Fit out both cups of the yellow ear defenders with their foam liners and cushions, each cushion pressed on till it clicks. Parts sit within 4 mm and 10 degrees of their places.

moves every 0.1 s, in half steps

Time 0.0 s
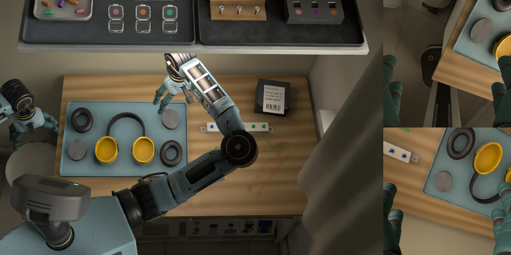C561 R506830454500600500410500457112t519434631i519566631m481566631r481434631e545785389 L400836423500600500590500543112t519566631i519434631m481434631r481566631e348784366

R499498496 L499498496
B500499495
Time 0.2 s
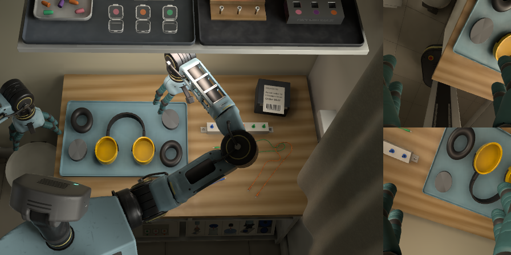C561 R506830454500600500410500457112t519434631i519566631m481566631r481434631e545785389 L400836423500600500590500543112t519566631i519434631m481434631r481566631e348784366

B499496483
B498493466
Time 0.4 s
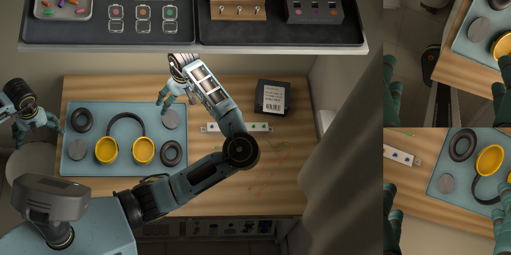C561 R510830452500600499408500460112t519434631i519566631m481566631r481434631e547785387 L403836424500600500592500540112t519566631i519434631m481434631r481566631e350784368

B497490450
B497487437
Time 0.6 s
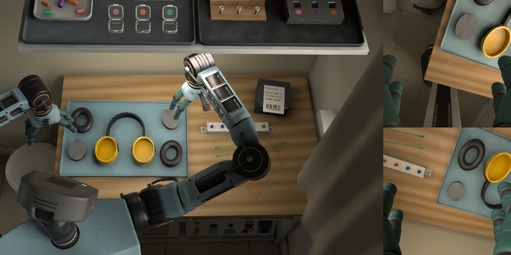C561 R519830448500600499406500465112t519434631i519566631m481566631r481434631e553785380 L411836426500600500594500535112t519566631i519434631m481434631r481566631e355784374

L501500497 B497485430
B496485428
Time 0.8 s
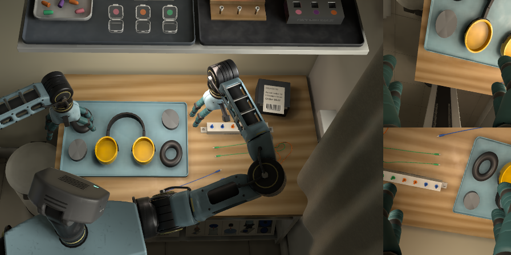C561 R535830440500600500403500474112t519434631i519566631m481566631r481434631e562785369 L425836429500600500597500526112t519566631i519434631m481434631r481566631e364784383

B496486431
B496487438
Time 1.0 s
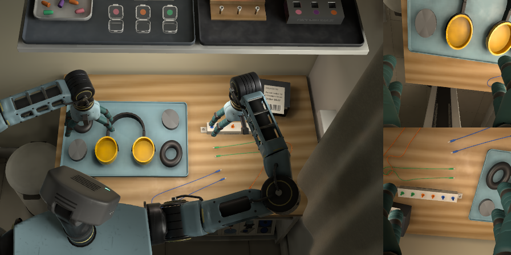C561 R553830429500600500401500486112t519434631i519566631m481566631r481434631e569785358 L442836431500600500599500514112t519566631i519434631m481434631r481566631e373784391

B498490451
B498493467
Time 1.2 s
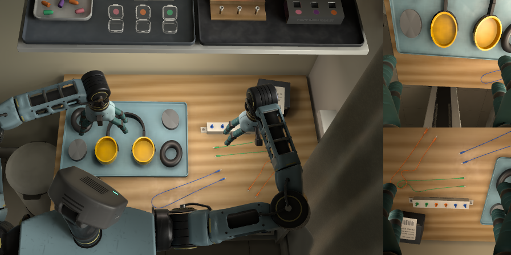C561 R562830421500600500400500493112t519434631i519566631m481566631r481434631e574785348 L451836431500600500600500507112t519566631i519434631m481434631r481566631e381784396

B499497484
hold
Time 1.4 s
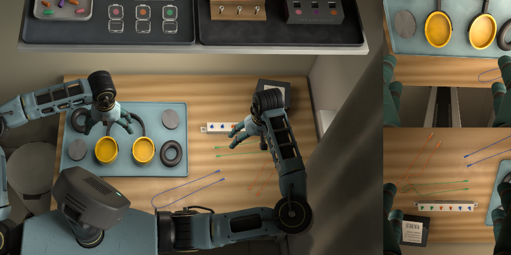C561 R564830419500600500400500495112t519434631i519566631m481566631r481434631e575785345 L454836431500600500600500505112t519566631i519434631m481434631r481566631e384784398

hold
hold
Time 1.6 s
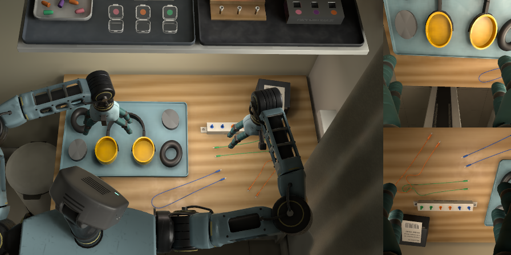C561 R563830420500600500400500495112t519434631i519566631m481566631r481434631e575785345 L453836431500600500600500506112t519566631i519434631m481434631r481566631e384784398

hold
hold
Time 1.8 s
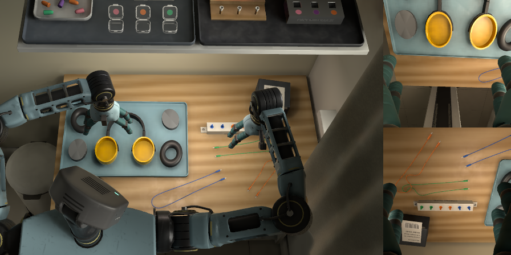C561 R563830420500600500400500494112t519434631i519566631m481566631r481434631e575785345 L453836431500600500600500506112t519566631i519434631m481434631r481566631e384784398

hold
hold
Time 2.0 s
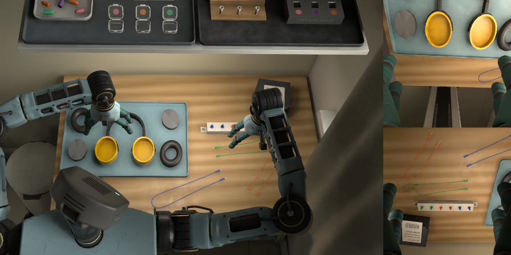C561 R563830420500600500400500495112t519434631i519566631m481566631r481434631e575785345 L453836431500600500600500506112t519566631i519434631m481434631r481566631e384784398

R493524497t500504500i500496500m500496500r500504500 L475518503500502500500t500495500i500505500m500505500r500495500
R489552495t500512500i500488500m500488500r500512500 L453540506500504500500t500488500i500512500m500512500r500488500
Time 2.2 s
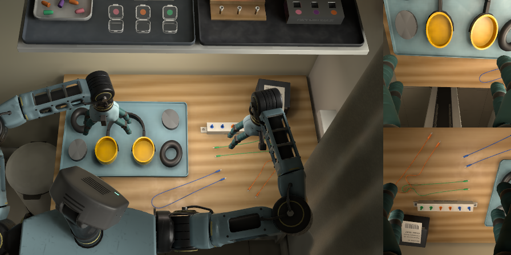C561 R563832420500600500400500494111t519437631i519564631m481564631r481436631e575785345 L452837431500600500600500505110t519563631i519437631m481437631r481563631e383784398

R484588494t500512500 L426566512500506500500t500488500i500512500m500512500r500488500
R479608495t500511500i500489500m500489500r500511500 L409582517500508500500t500489500i500511500m500511500r500489500
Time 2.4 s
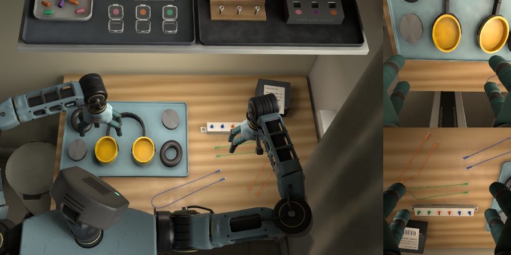C561 R562840419500600499400500495093t519446631i519555632m481555632r481445632e576787344 L445843433500600500600500503093t519554631i519445631m481445631r481555631e378786398

R470618502500498500500t500510500i500490500m500490500r500510500 L402594517500508500500t500490500i500511500m500511500r500489500
R460616513t500501500i500498500m500498500r500502500 L405598517500508500500t500498500i500504500m500504500r500496500
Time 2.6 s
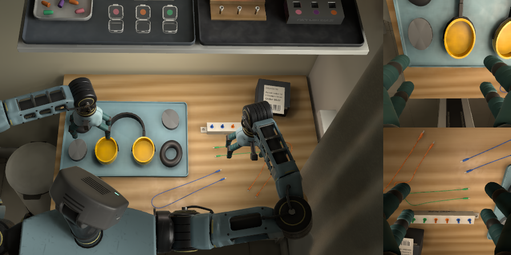C561 R560850420500600499400500494082t519452631i519550632m481550632r481450632e577790345 L437851435500600500600500501082t519548631i519451631m481451631r481549631e372790398

R454594522500496500500t500505500i500492500m500492500r500508500 L421588513500508500500t500494501i500509501m500509501r500490501
R453568527502494499500i500497500m500497500r500504500e514616549 L441576509t500500499i500500499m500500499r500500499
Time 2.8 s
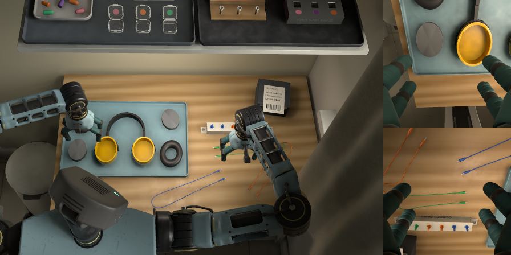C561 R556858422500600499400500493079t519452631i519548632m481548632r481452632e578795348 L431859436500600500600500498077t519547632i519454632m481454632r481546632e366794397

R457550530i500497500m500497500e506676547 L456566506500506500500t500496500i500505500m500505500r500495500
R455542534503498501500t500501500i500498500m500498500r500502500 L460570506500506500500t500501499i500499499m500499499r500501499
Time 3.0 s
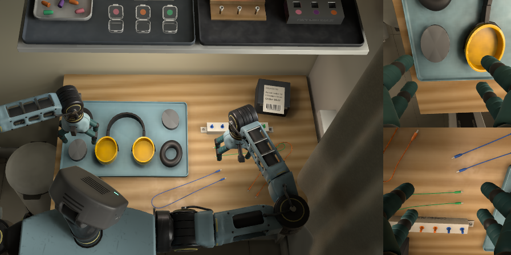C561 R552863425500600499400500491075t519455631i519546632m481546632r481454632e579807352 L427865437500600500600500497075t519546631i519455631m481455631r481545631e364797396

R438538550503498501500i500500499m500500499r500500499 L460590506500506500500t500496500i500506500m500506500r500494500
R416532568500494500500t500502500i500498500m500498500r500503500e446622601 L465606505502506499500t500499500i500500499m500500499r500500499
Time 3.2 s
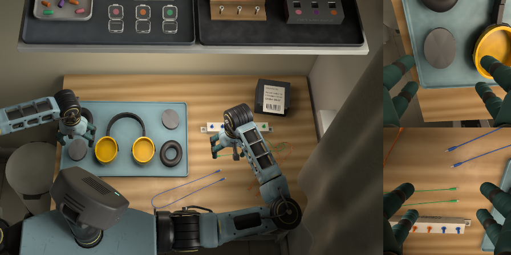C561 R549865427499600500400499491075t519455631i519546631m481546631r481455631e577823357 L425870437500600499600500495074t519546631i519455631m481455631r481545631e362800396

R399524582502492499500t500500499i500500499m500500499r500500499e439572615 L473602504502506499500i500499500m500499500r500501500
R396516589501490497500i500499500m500499500e438530614 L484580501i500498500m500498500r500502500e504530502
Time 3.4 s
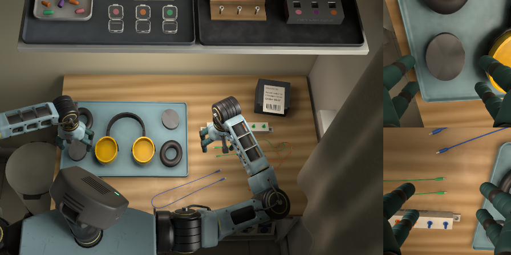C561 R539868436499600499401499488073t519456631i519545631m481545631r481455631e572831367 L422881438501600500600499493073t519545631i519455631m481455631r481544631e361804396

R398512588503490498500t500499500r500499500e436512608 L493546497
R402510587502492499500e430504602
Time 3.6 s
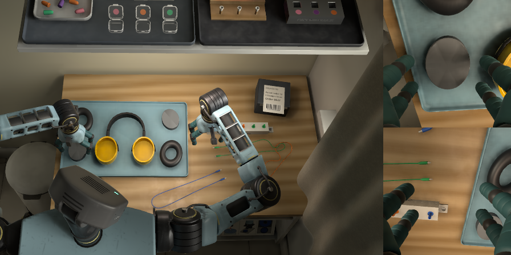C561 R531870444500600499401500486074t519455631i519545631m481545631r481455631e566833376 L421885438500600500600500492074t519545631i519455631m481455631r481545631e361806396

R402510587503492501500e425496598
R403512589503492501500e416496592
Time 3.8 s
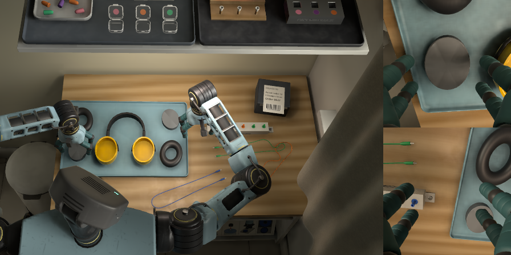C561 R525871449500600498401499484074t519455631i519545631m481545631r481455631e560833385 L421886438500600500600500492074t519545631i519455631m481455631r481545631e361806396

R403516589504492499500
R405526585504492499500
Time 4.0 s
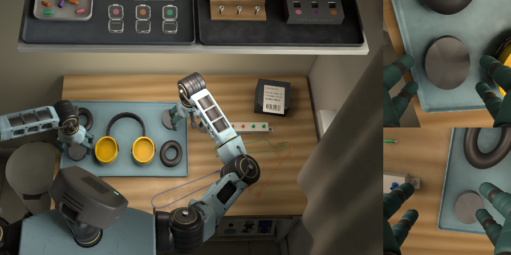C561 R516872457500600498402499482074t519455631i519545631m481545631r481455631e553833392 L421886438500600500600500493074t519545631i519455631m481455631r481545631e361806396

R411542579504492499500 L499500498
R425556567503494498500
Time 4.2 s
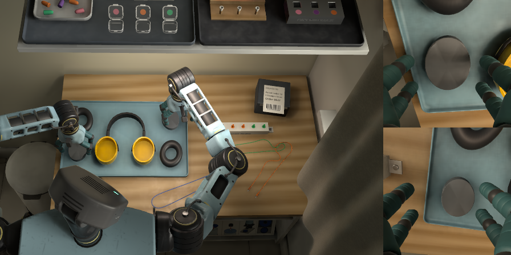C561 R507877466500600499402499479074t519455631i519545631m481545631r481455631e544833398 L421886438500600500600500493074t519545631i519455631m481455631r481545631e361806396

R447562546
R471556528504498499500
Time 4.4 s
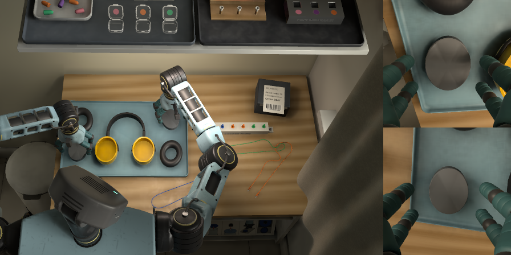C561 R502882470501600499402500478074t519455631i519545631m481545631r481455631e537833401 L421886438501600500600499493074t519545631i519455631m481455631r481545631e361806396

R490536510
hold
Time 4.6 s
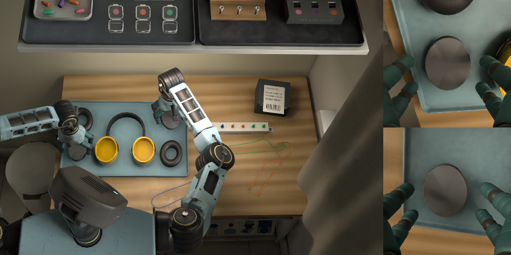C561 R501885470500600499403500478074t519455631i519545631m481545631r481455631e535834402 L421886438501600500600499493074t519545631i519455631m481455631r481545631e361806396

R502502499
hold
hold
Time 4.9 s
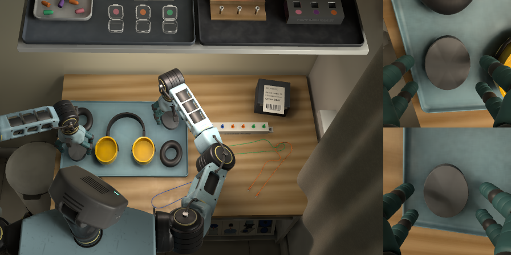C561 R502886470500600500403500478074t519455631i519545631m481545631r481455631e535835402 L421886438501600500600500493074t519545631i519455631m481455631r481545631e361806396

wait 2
L501498497
R501496497
R499496496 L499498496
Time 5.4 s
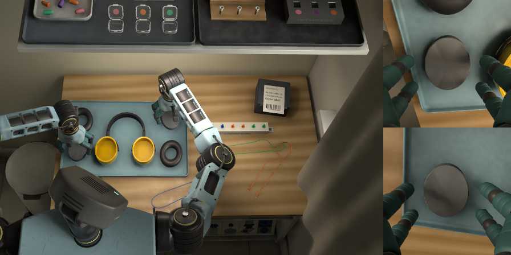C561 R502885471500600500403500478074t519455631i519545631m481545631r481455631e535835402 L421886438501600500600499493074t519545631i519455631m481455631r481545631e361806396

hold
hold
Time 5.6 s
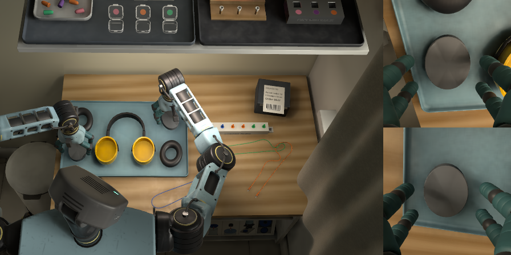C561 R502885470500600500403500478074t519455631i519545631m481545631r481455631e535835402 L421886437501600500600499493074t519545631i519455631m481455631r481545631e361806396

R501498497
hold
Lt500498500i500503500m500503500r500497500
L502506499t500495500i500505500m500505500r500495500
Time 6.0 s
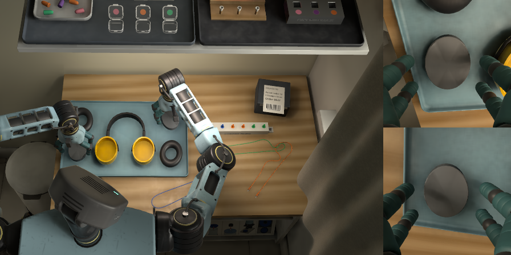C561 R502885470500600500403500478074t519455631i519545631m481545631r481455631e535835402 L421886437501600500600499493073t519544631i519455631m481455631r481545631e361806396

L502518499501500502500i500505500m500505500r500495500
L502528499t500495500i500505500m500505500r500495500
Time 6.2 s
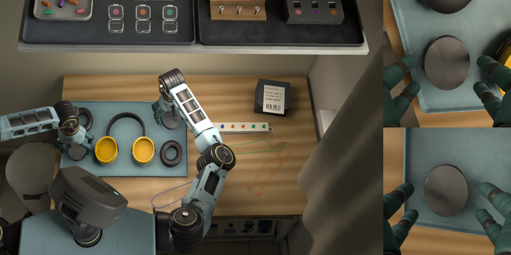C561 R502885470500600500403500478074t519455631i519545631m481545631r481455631e535835402 L422887437500600500600500493066t519541631i519458631m481458631r481541631e361806396

L500530500t500495500i500505500m500505500r500495500
L500522500t500495500i500505500m500505500r500495500
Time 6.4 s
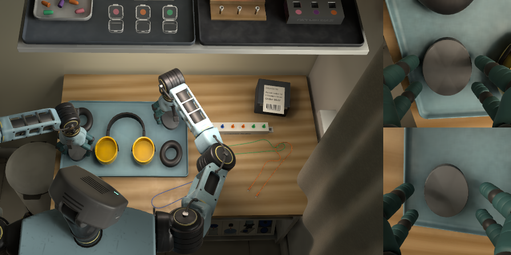C561 R502885470500600500403500478074t519455631i519545631m481545631r481455631e535835402 L422889438500600500600500493061t519538631i519461631m481461631r481539631e362808397

L500510500500500500500t500495500i500505500m500505500r500495500
Lt500495500i500505500m500505500r500495500
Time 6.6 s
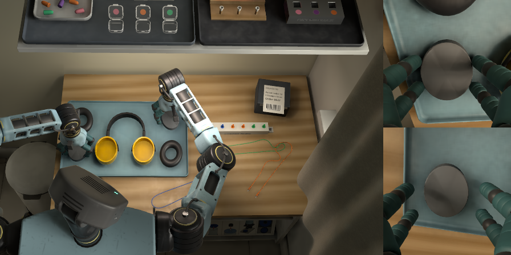C561 R502885470500600500403500478074t519455631i519545631m481545631r481455631e535835402 L422891438500600500600500493057t519536631i519463631m481463631r481537631e363808397

Lt500499500i500505500m500501500r500495500
Lt500498500i500503500m500503500r500498500
Lt500495499i500508499m500508499r500493499
L501490497t500491498i500513498m500514498r500488498
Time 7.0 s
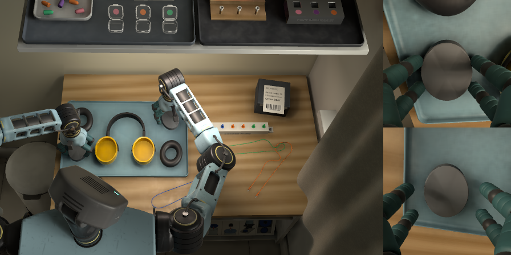C561 R502885470500600500403500478074t519455631i519545631m481545631r481455631e535835402 L422891438500600500600500493053t519534631i519465631m481465631r481534631e363808397

L501466497i500514498m500514498r500486498
L510440498500498500500t500492499
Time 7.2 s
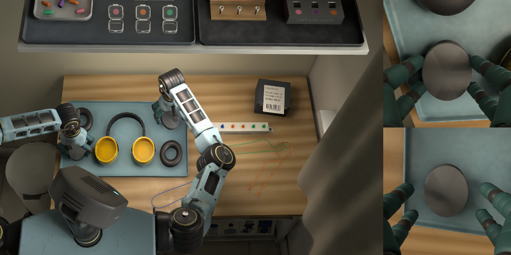C561 R502885470500600500403500478074t519455631i519545631m481545631r481455631e535835402 L422889438500600500600500493049t519532630i519467631m481467631r481532631e362808397

L537426497500496500500
L570432493500492500500
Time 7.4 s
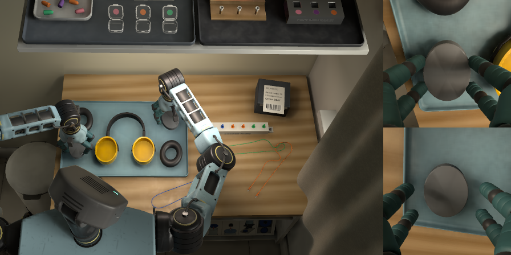C561 R502885470500600500403500478074t519455631i519545631m481545631r481455631e535835402 L423883438500600500600500494046t519531630i519468631m481468631r481531631e363805397

L604456492500490500500
L617480490500490500500
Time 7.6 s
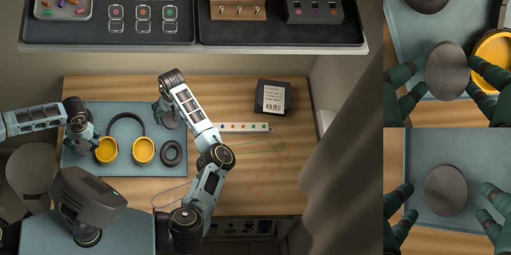C561 R502885470500600500403500478074t519455631i519545631m481545631r481455631e535835402 L431878437500600500600500496044t519530631i519470631m481469631r481531631e368803399

L608494491499492498500
L582498492499494498500i500508498
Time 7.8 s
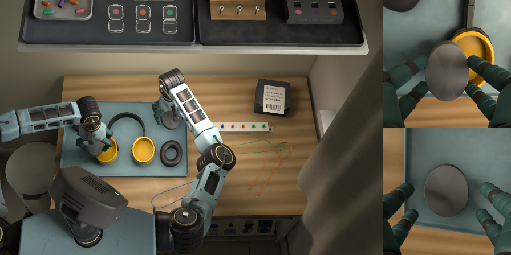C561 R502885470500600500403500478074t519455631i519545631m481545631r481455631e535835402 L441878437499600500600501499043t519530631i519471631m481470631r481530631e376804402

L547498494
L519498496502498499500
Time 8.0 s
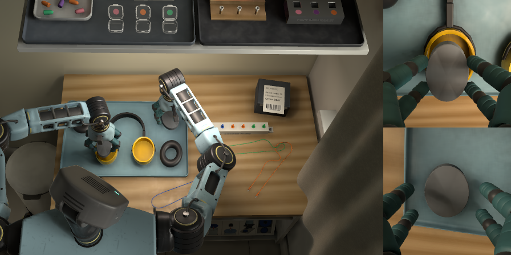C561 R502885470500600500403500478074t519455631i519545631m481545631r481455631e535835402 L446878436500600499600500500042t519529630i519471630m481470631r481530631e380804403

Li500506499
hold
